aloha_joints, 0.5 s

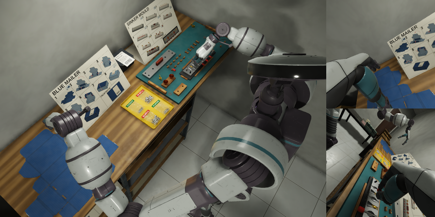R joints -11 54 20 110 94 -72 -79, 466 -470 102, 31 3 -95, 22 97 10, 0, tips 21 44 153, 24 71 155, 9 56 80. L joints 46 43 -17 102 41 -89 21, 728 371 265, 0 0 -100, -100 0 0, 119, tips 21 13 152, 30 -130 154, 6 -130 154. Torso joints 568. Base. Camera 91 633 1342, 26 -47 -84, -86 -52 3
[0.798, 0.743, -0.302, 1.780, 0.716, -1.554, 0.364, 1.00, 0.021, 0.013, 0.152, 0.030, -0.130, 0.154, 0.006, -0.130, 0.154, -0.190, 0.950, 0.342, 1.926, 1.644, -1.254, -1.386, 0.00, 0.021, 0.044, 0.153, 0.024, 0.071, 0.155, 0.009, 0.056, 0.080, 0.568, 0.000, 0.000, 0.000]

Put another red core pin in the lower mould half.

[0.799, 0.744, -0.303, 1.780, 0.715, -1.556, 0.364, 1.00, 0.021, 0.013, 0.152, 0.030, -0.130, 0.154, 0.006, -0.130, 0.154, -0.269, 0.910, 0.383, 1.924, 1.627, -1.248, -1.443, 0.00, 0.022, 0.050, 0.152, 0.026, 0.066, 0.153, 0.009, 0.056, 0.079, 0.568, 0.000, 0.000, 0.000]
